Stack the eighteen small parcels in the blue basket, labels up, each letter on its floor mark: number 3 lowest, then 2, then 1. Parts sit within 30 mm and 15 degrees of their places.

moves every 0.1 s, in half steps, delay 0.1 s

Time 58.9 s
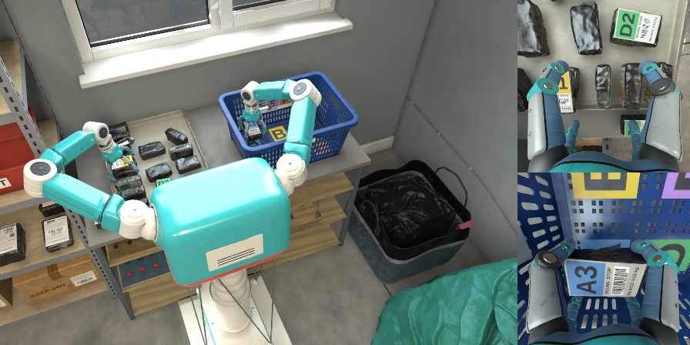C548 R489839624500600500460500408100t500442624i556500624m500555624r445500624e542757583 L362822553523597508589482458122t500567623i568500623m500432623r432500623e327756481

Ri477495499m503480500r519495500
R502498499i476495499m503480500r519495500 Lt500495500i496500500m500504500r505500500
R502512499i476495499m503481500r519495500 L501498497t500487500i488500500m500512500r512500500
R503530501500496500500t501511501i476495499m503481500r519495500 L501500497i488500500r512500500
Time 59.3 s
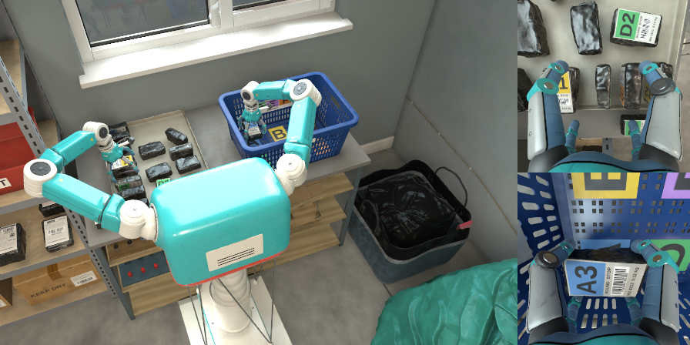C548 R489839624500600500460500408100t500442624i556500624m500555624r445500624e542757583 L362822553523597508589482458117t500565623i566500623m500434623r435500623e327756481

R503544501500494500500i476495499m503481500r519495500e490520507 Lt500491500i489500500m500511500r512500500
R503546501500494500500i476495499m503481500r519495500e489522508 Lt500496500i488500500m500511500r512500500
R502532499i476495499m503481500r519495500e492518506 Lt500496500i488500500m500512500r512500500
R501516497i476495499m503481500r518495500 Lt500496500i488500500m500511500r511500500
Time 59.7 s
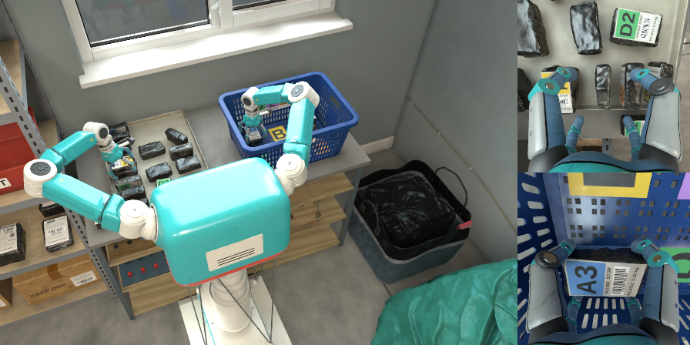C548 R490849625500600499463499407100t500442624i556500624m500555624r445500624e540762584 L362822553523597508589482458091t500554623i551500623m500449623r450500623e327757481

R501504497501500502500t501512501i476495499m503481500r518495500 Lt500494500i495500500m500505500r505500500
Ri476495499m503481500r518495500 L499498498t500492500i496500500m500505500r504500500
Ri476495499m503481500r518495500 L500506500t500495500i499500500m500501500r501500500
Ri476495499m503481500r518495500 L502518499t500499500i492500499m500508499r508500499
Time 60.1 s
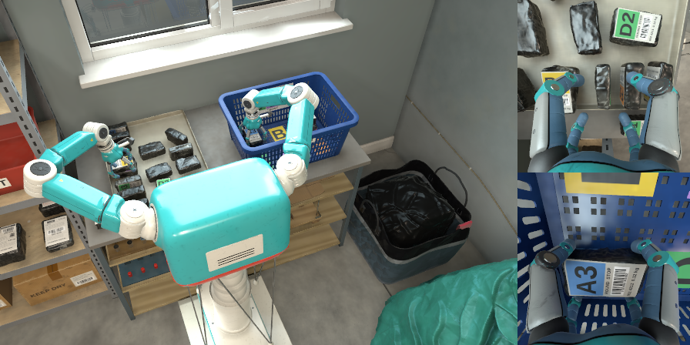C548 R490850625499600500463499407100t500442624i556500624m500555624r445500624e540762584 L362823553523597508589482458076t500546623i543500623m500457623r457500623e327757481

Ri476495499m503481500r518494500 L501544497t500497500i499500500m500501500r501500500
Ri476494499m503482500r518494500 L500566496501498502500t500496499i495500499m500505499r505500499
Ri476494499m503482500r518494500 L500570496t500489499i489500498m500511498r511500498
Ri477494499m503482500r518494499 L501560497t500498500i502500500m500498500r498500500
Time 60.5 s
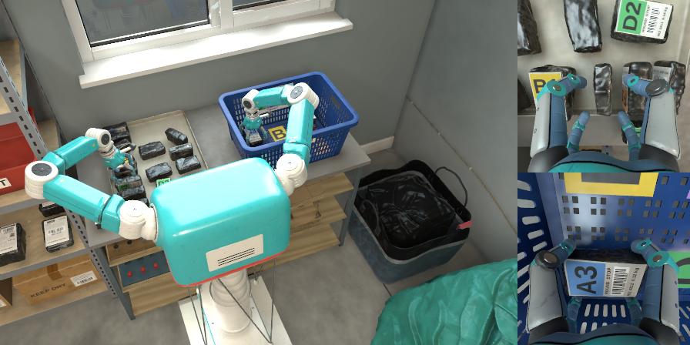C548 R490850625499600500463499407100t500442624i556500624m500555624r445500624e540762584 L362834553522597509590483459068t500542623i539500623m500461623r461500623e326762483

Ri476494499m503482500r518494499 L502542499r495500501
Ri476494499m503482500r518494500 L502524499
Ri476494499m503482500r518494500 L501508497
Ri476494499m503482500r518494500 L499500498
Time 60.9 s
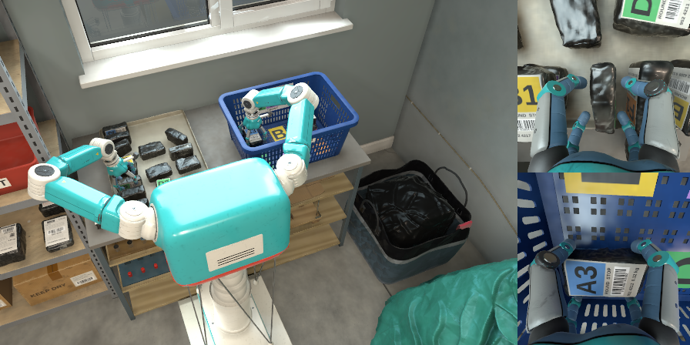C548 R490850625499600500463499407100t500442624i556500624m500555624r445500624e540762584 L362843553522597509590483459068t500541623i541500623m500459623r459500623e326765484

Ri476494499m503482500r518494500
Ri476494499m503482500r518494500
Rt501509501i482497500m503487500r513497500 Lt500496500i496500500m500504500r504500500
Rt500503500i494498500m501495500r505498500 L502498499t500488500i488500500m500512500r512500500
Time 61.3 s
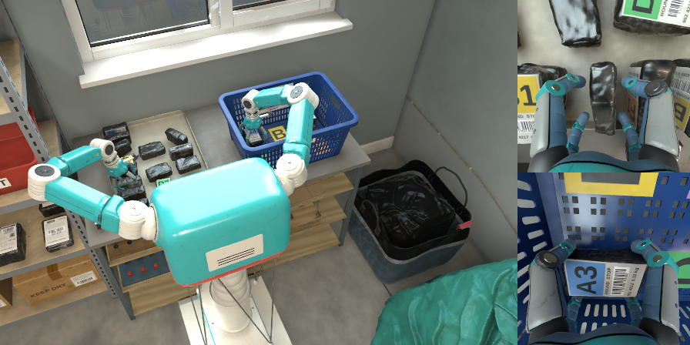C548 R490850625499600500463499407100t500442624i556500624m500555624r445500624e540762584 L362843553522597509590483459069t500541623i541500623m500458623r459500623e326765484

R502498499t500499500i501500500m500501500r499500500 Lr512500500
Rt500498500i502500500m500502500r498500500 Lt500495500i495500500m500505500r505500500
R502496499t500497500i503500500m500503500r497500500 Lt500499499i496500498m500503498r504500498
R499488498t500496500i504500500m500504500r496500500 L501494497t500494497i487500496m500511496r512500496
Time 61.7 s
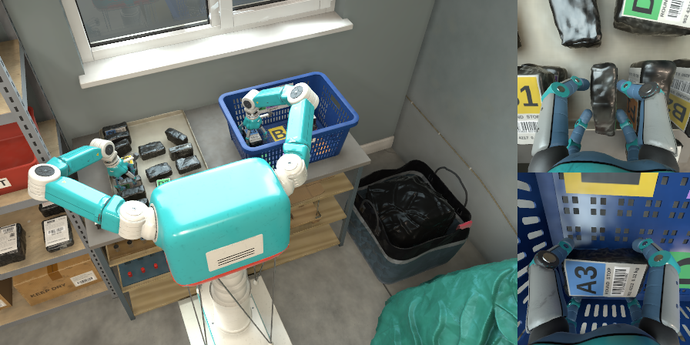C548 R490850625499600500463499407105t500440624i559500623m500558623r442500624e540762584 L362843553522597509590483459055t500534623i535500623m500465623r466500624e326765484

R499478498t500491499i510500500m500510500r489500500 L501486497t500489496i481500494m500518494r518500494
R499464498t500493499 L502466499
R502456499t500496499i505500500r494500500 L504448500499500498500i483500495m500516496e504474495
R502460499 L516428501495500498500
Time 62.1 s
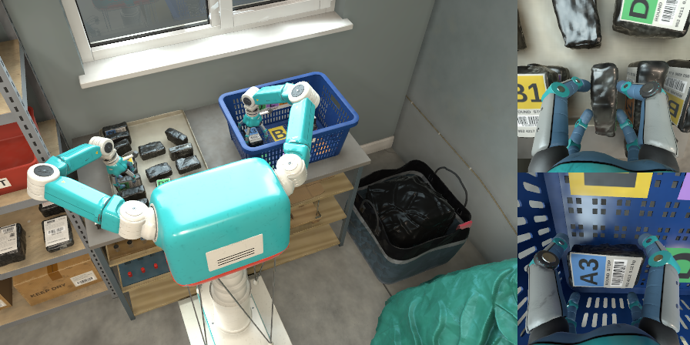C548 R490844625499600500463499407123t500432623i568500623m500568623r432500624e541759583 L362837553523597509590483459052t500532622i533500622m500467622r467500623e326762483

R499468498 L531418499489500497500
R501482497 L558426503480500492500m500515495
L582440507473500487500
L604462509466500486500
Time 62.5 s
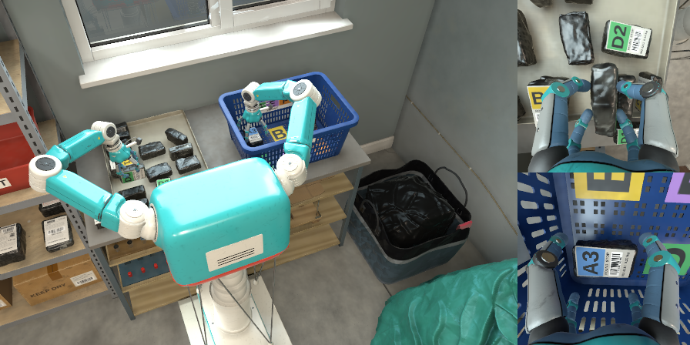C548 R490840625499600500463499407123t500432623i568500623m500568623r432500624e542757583 L374822553528596495588472462051t500532622i533500622m500467622r467500623e331757491

L617484509460500485500e553506594
L622502509459500483500e562516596
L620516510460500485500
L619528508460500485500
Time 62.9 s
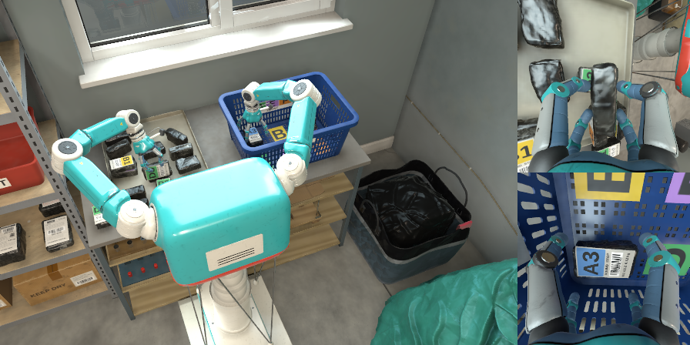C548 R490840625499600500463499407123t500432623i568500623m500568623r432500624e542757583 L401822555539586467584452474051t500532622i533500622m500467622r467500623e344761511

L616534507462500484500
L603540507466500486500
L587542507472500490500
L560536503480500492500e552546534
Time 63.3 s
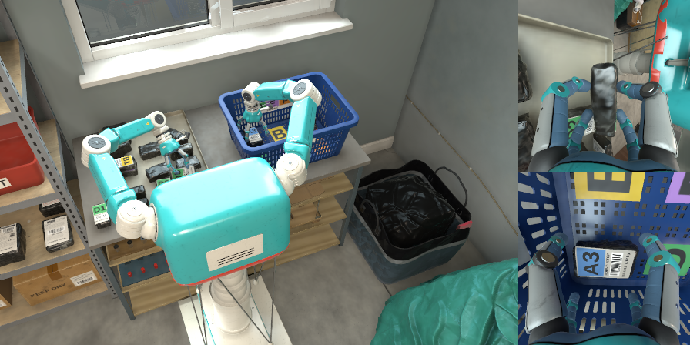C548 R490840625499600500463499407123t500432623i568500623m500568623r432500624e542757583 L424830556547570446578439488051t500532622i533500622m500467622r467500623e360774526

L536524499488500495500e533528519
L515510499e516510510
L504502500e503506501
Le500500500
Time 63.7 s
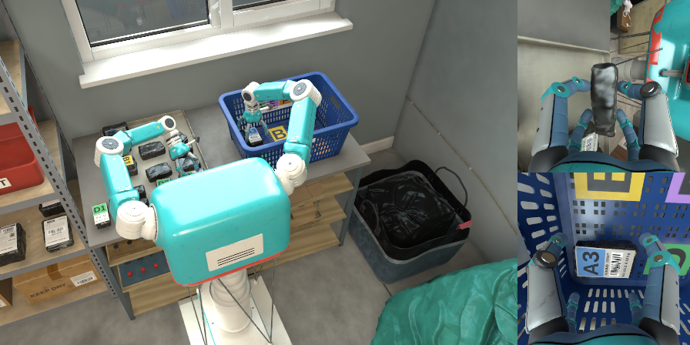C548 R490840625499600500463499407123t500432623i568500623m500568623r432500624e542757583 L429834557548566443577437492051t500532622i533500622m500467622r467500623e365778529

Li484501495r516501495
Li484501495r516501495
L501498497i484501495r516501495
L499510498i484501495r516501495
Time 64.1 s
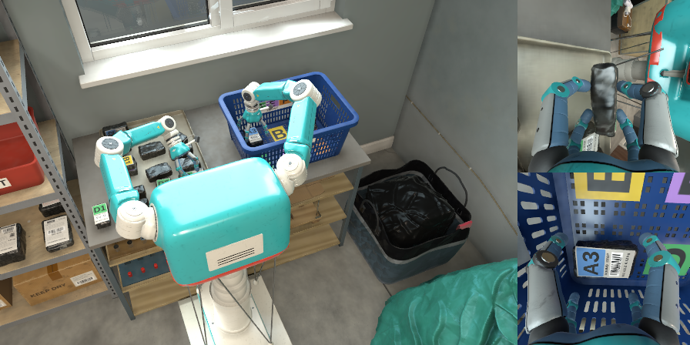C548 R490840625499600500463499407123t500432623i568500623m500568623r432500624e542757583 L428834557548566443577437492051t500532622i533500622m500467622r467500623e365778529

L499524498i484502495r516502495
L501534497i484502495r516502495
L501538497i484502495r516502495
L501528497i484502495r516502495
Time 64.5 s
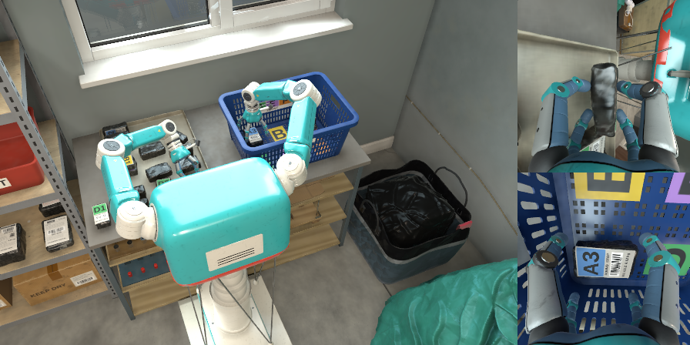C548 R490840625499600500463499407123t500432623i568500623m500568623r432500624e542757583 L428842556548566443577437492051t500532622i533500622m500467622r467500623e365782529

L499514498i484502495r516502495
L500502500i484502495r516502495
Li483502495r516502495
Li483502495r516502495
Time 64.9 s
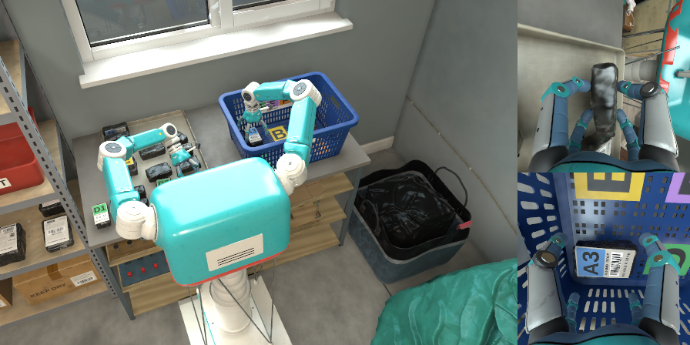C548 R490840625499600500463499407123t500432623i568500623m500568623r432500624e542757583 L428844556548566443577437492051t500532622i533500622m500467622r467500623e366784529

Li484502495r516502495
R499494498t500496500i504500500m500504500r496500500 Lt500493498i487502496m500511497r512502496
R499478498t500495500i505500500r495500500 Lt500497499i496501499m500504499r504501499
R499458498t500496500 L500496500t500501500i501500500m500499500r499500500
R500426496m500501500 Lt500502500i502500500m500498500r498500500
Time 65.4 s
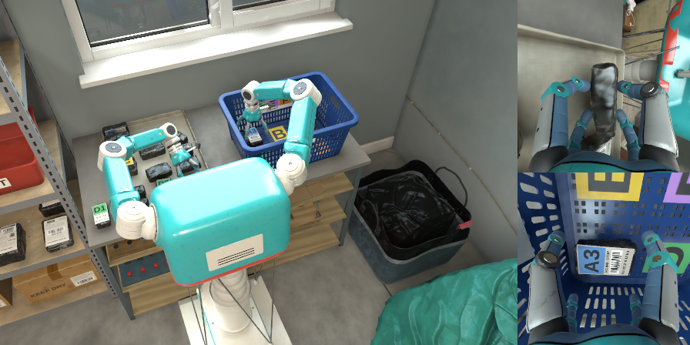C548 R489836625499600500463499407126t500427623i573500623m500572623r427500623e542755582 L428844557548566443577437492054t500533622i534500623m500466622r466500623e366784529

R499398494500498500500 L500496500t500503500i503500500m500497500r497500500
R497376495 Lt500504500i504500500m500496500r496500500
R495370494500496500500 L500494500t500513500i512500500m500487500r487500500
R486378482500490500500e495452478 L497494504t500520501i519500500m500478500r480500500
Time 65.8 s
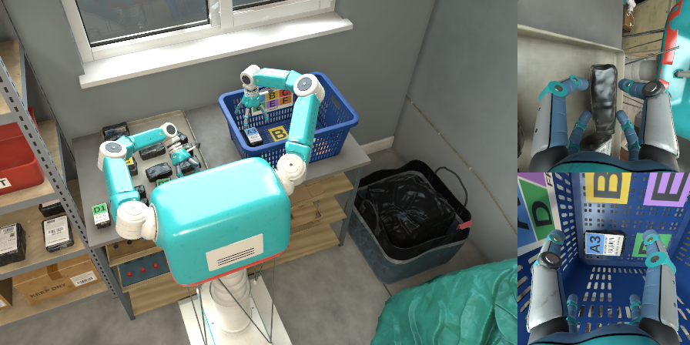C548 R489811624499600500465500406126t500427623i573500623m500573623r427500624e544746578 L428843557548566443577437492064t500539622i539500623m500461623r461500623e366784529

R474392468500480500500e489454479 L496490509i517500500m500482500
R453420445503466501500 L491478523t500511500m500489500
R434448426503454501500 L485464540504500500500i505500500m500496500r495500500
R421472413504444500500 L475450560516500505500m500499500
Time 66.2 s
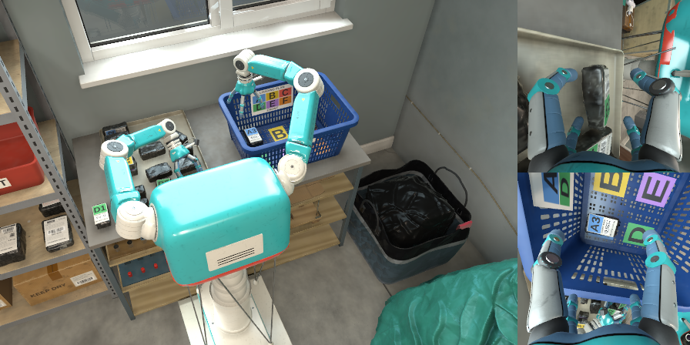C548 R479794613499600501488501401126t500427623i573500623m500573623r427500624e542737574 L426839562548567444577437491099t500556623i555500623m500443623r444500623e368782531

R412488404504438500500 L466440577529498512500
R412496400504436500500 L459436589549498520500
R412500400504436500500e445482495 L453438597565498525500e500420491
R413510403506438499500 L453448597568498527500
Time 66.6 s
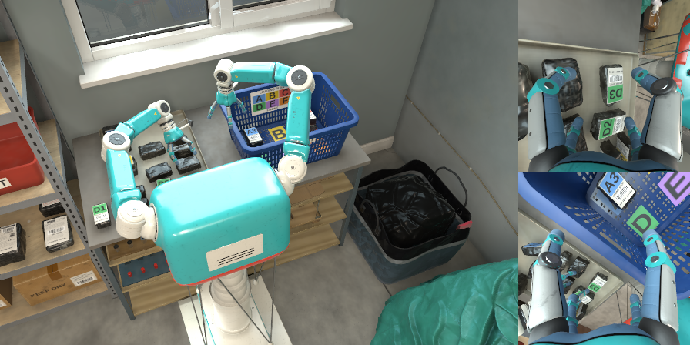C548 R460793592498600504536505407126t500427623i573500623m500573623r427500624e532733573 L417827582538588471584454473100t500557623i556500623m500443623r443500623e371769531

R418526407505442497500 L456464588566498527500
R425552417504448498500 L466480569551498521500
R432572425504452498500 L480490544534500514500
R439586430504456498500 L491494521517500507500
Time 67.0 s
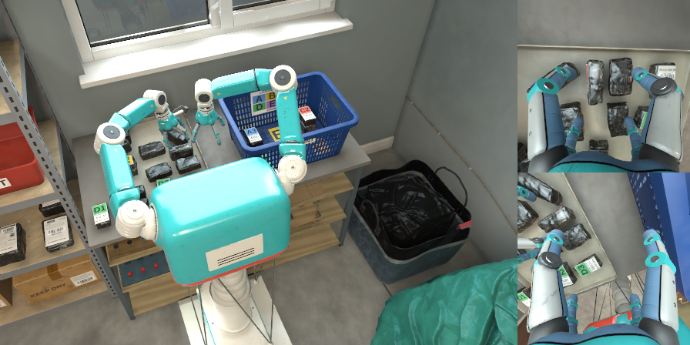C548 R443804574498600507570507429126t500427623i573500623m500573623r427500624e516735573 L409822599524597507590481461100t500557623i556500623m500443623r443500623e369761528

R443592433504458500500
R447590437504460500500e421536496
R453582444504466498500e423534491
R464558458504474498500
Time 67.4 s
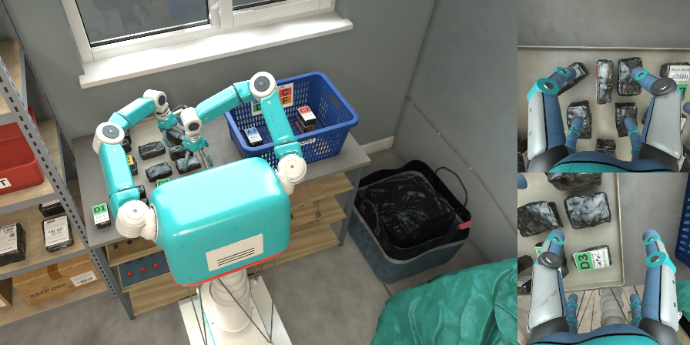C548 R432824560497600509588507453126t500427623i573500623m500573623r427500624e498743573 L408822600523597509590482461100t500557623i556500623m500443623r443500623e369761528

R478536475502484499500
R490516489
R497502495501498502500
R501496497
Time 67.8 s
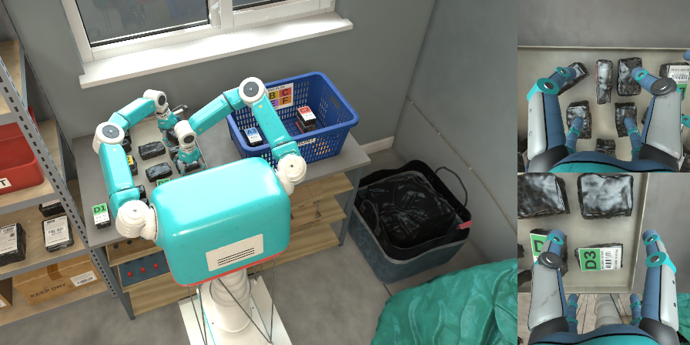C548 R428829557496599510591507460126t500427623i573500623m500573623r427500624e494746572 L408822600523597509590482461100t500557623i556500623m500443623r443500623e369761528

R502496499500500500500
hold
hold
hold
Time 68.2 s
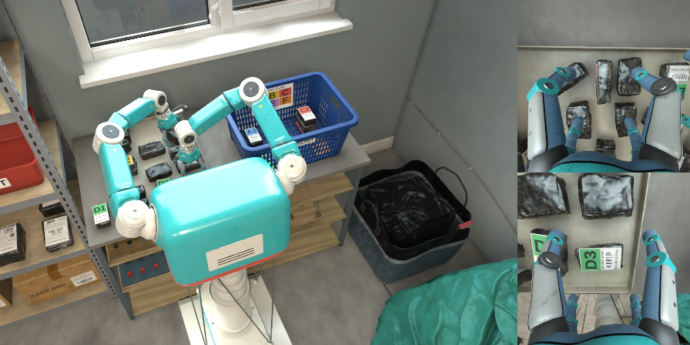C548 R428829557496599510591507460126t500427623i573500623m500573623r427500624e494746572 L408822600523597509590482461100t500557623i556500623m500443623r443500623e369761528

R500510491500496500500 L502502499t500493500i491500500m500509500r508500500
R497530486500492500500 L504512498i489500500m500511500r511500500
R495554482500488500500 L509538500501502502500i495500500m500505500
R495570482500488500500 L514562502t500498500i495500500m500505500r505500500
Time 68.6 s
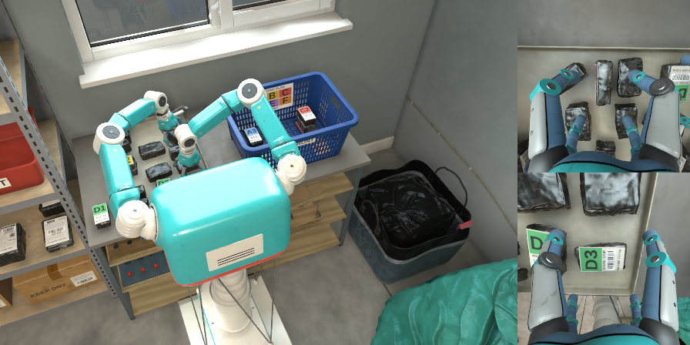C548 R428836554496599509593507465126t500427623i573500623m500573623r427500624e491750573 L409826600523597509590483460086t500551623i548500623m500451623r452500623e369763529

R496570488500492500500 L513574502500502500500r503500500
R500560496 L507568501t500499500
R501542497 L504548498t500497500r501500500
R501524497 L502528499t500500501
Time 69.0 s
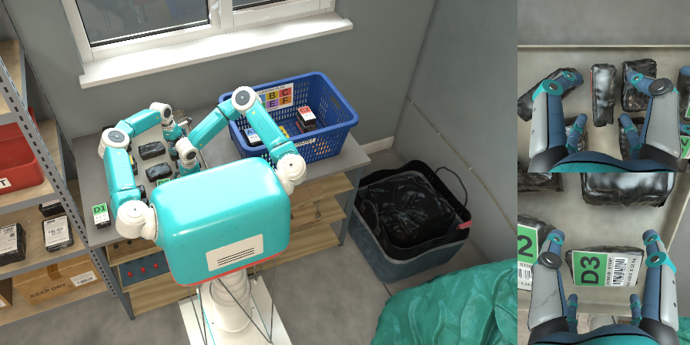C548 R427849553496600509595507468126t500427623i573500623m500573623r427500624e487758573 L411841600523597509590483459082t500549623i546500623m500454623r454500623e371771531

R502510499 L502512499t500496501i493500500m500507500r507500500
R500500500 Lt500497500i499500500m500501500r501500500
L501496497t500496500i494500500m500506500r506500500
Lt500499499i503500500m500497500r497500500
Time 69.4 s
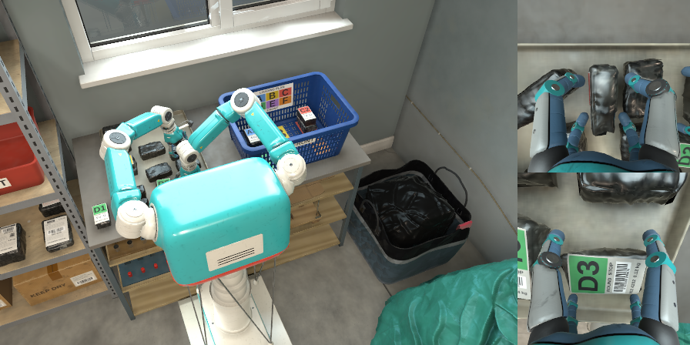C548 R427851553496600509595507468126t500427623i573500623m500573623r427500624e486759573 L411843600523597509590483459074t500545623i542500623m500458623r458500623e371772531

Rt500505500i496500500m500496500r504500500 Lt500496500i496500500m500504500r504500500
R502498499t500512500i488500500m500488500r512500500 L499498498t500488500i488500500m500512500r512500500
R502500499t500512500 Lt500488500i488500500m500512500r512500500
Rt500510500i490500500m500489500r510500499 Lt500488500i488500500m500512500r512500500
Rt500507500i490500500m500489500r509500499 L502498499t500498499i496500499m500504499r505500499
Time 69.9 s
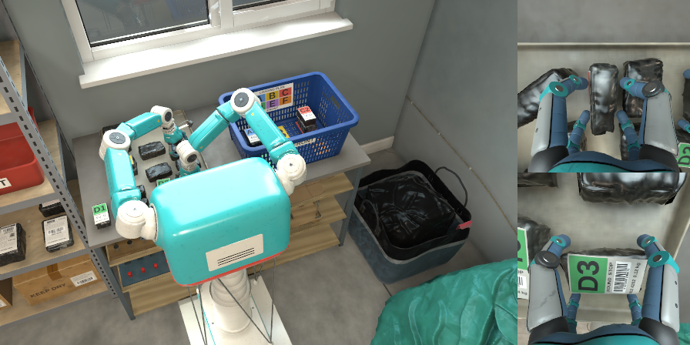C548 R427851553496600509595507468110t500438623i562500624m500561624r438500624e486759573 L411843600523597509590483459060t500537624i536500624m500463624r463500624e371772531

Rt500506500i489500500m500490500r510500500 Lt500493497i488500496m500512496r513500496
Rt500505500i496500500m500496500r504500500 Lt500487496i480500493m500520493r521500493
Rt500498500m500498500r503500500 Lt500486496i478500493m500521493r522500493
Rt500501501i489500500m500488500r512500500 Li480500493
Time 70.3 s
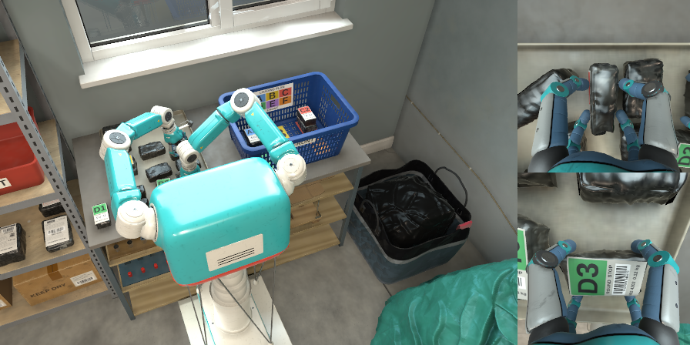C548 R427851553496600509595507468099t500443623i557500623m500555623r444500623e486759573 L411843600523597509590483459058t500536623i535500623m500465623r464500623e371772531

R499492498t500508502i480500500m500479500r521500500 Lr521500493
R499482498t500512501i477500499m500478499r522500499 Li480500494
R504462500501502502500m500480499r519500499
R511442503501506502500
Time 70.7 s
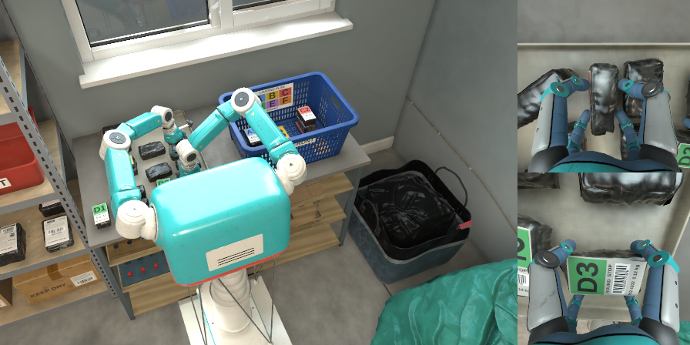C548 R428848553495599509594508468096t500443624i555500623m500553624r448500623e487757573 L411843600523597509590483459057t500536623i535500623m500465623r465500623e371772531

R523420509500514500500
R535404516499522498500i478499500r518499499e552438500 L499494498
R548394522497530499500i478499500m501480499r518499499e569430498 L501482497e504486500
R557388527496536502500 L503464496500502500500
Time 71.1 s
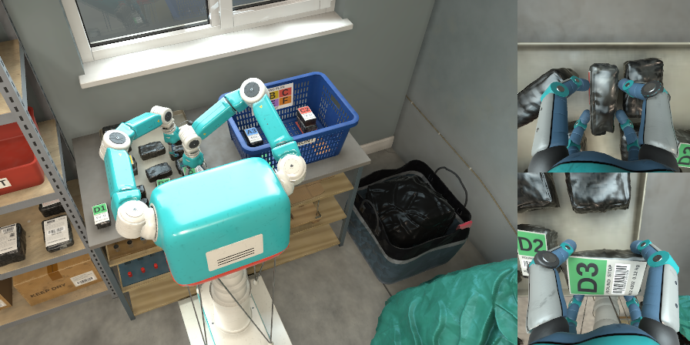C548 R435828557497600509588507453096t500443624i555500623m500553624r448500623e499744573 L411842600523597509590483459057t500536623i535500623m500465623r465500623e371771531

R562386528498540501500 L504440491502510499500
R564388528497540499500i479499499m501480499r518499499 L507424478506522495500
R563390530497540499500i479499499m501480499r518499499 L515424459511542487500
R566394531499542498500i478498499m501480499r518498499 L522432439516560483500
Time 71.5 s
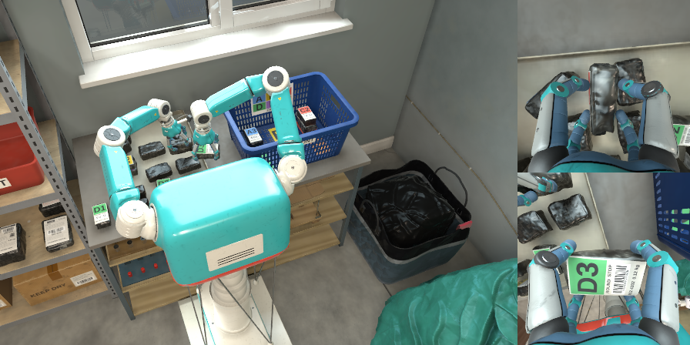C548 R448804564499600508570507429096t500443624i555500624m500553624r448500623e519732571 L413828595529595509580481443057t500536623i535500623m500465623r465500623e365764527

R576410537499548498500i478498499m501480499r518498499 L526452425525572478500
R586430543499556498500i478498499m502480499r518498499e587476477 L529470417532580474500
R598458550499564498500i479498499m502480499r518498499e590488478 L531486416536580474500
R609480554499568498500i479498499m502480499r518498499e592500481 L531494416540578472500
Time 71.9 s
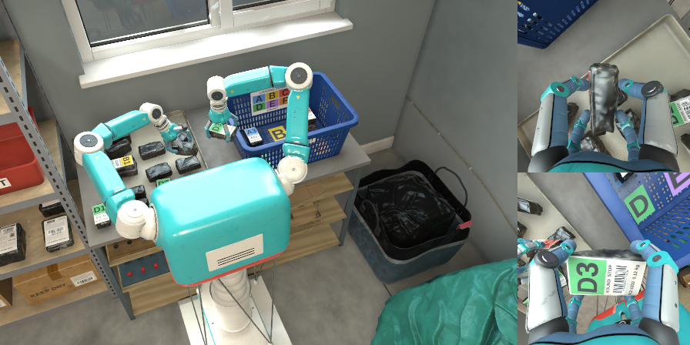C548 R467789574503600507535505406096t500443624i555500624m500553624r448500623e538727566 L420821578549587507533489406057t500536623i535500623m500465623r465500623e349766518

R613496556501570497500i478498499m502480499r518498499 L531506416546576471500
R610506555503572496500i478498499m502480499r518498499 L530518419549572472500
R600526549503566496500i478497499m502480499r518497499 L526538425548562475500e459572460
R587550545504554498500i479497499m502480499r518497499 L523552436543550478500e471572466
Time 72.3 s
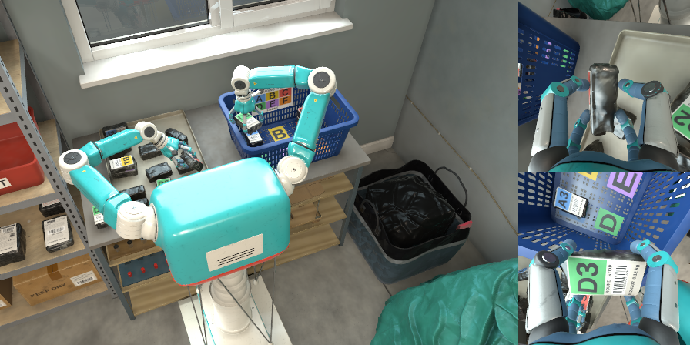C548 R491792586507600505483506402096t500443624i555500624m500553624r448500623e556731563 L427826561568573504482523404057t500536623i535500623m500465623r465500623e338780509

R562580533504540498500i479497499m502480499r518497499 L517550455530534484500
R540602520501526497500i478497499m502480499r518497499 L509538475520520490500
R522616511502514499500i478497499m503480499r518497499 L503520489
R510622506502506499500i478497499m503480499r518497499e484534531 L502504495502502499500
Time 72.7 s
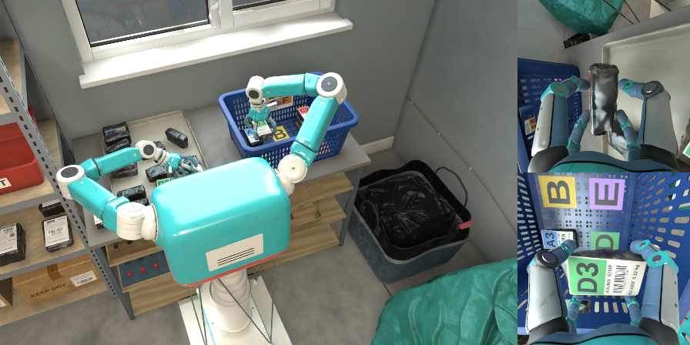C548 R501813591509599504462508408096t500443624i555500624m500553624r448500623e562739566 L429834555575566503468540414057t500536623i535500623m500465623r465500623e336790505

R504616500i478497499m503480499r518497499e476532533
R503602501i478497499m503480499r518497499e478534532
R503574501500502500500i478497499m503480499r518497499e482528525
R502546499i478496499m503480499r518496499e488518515
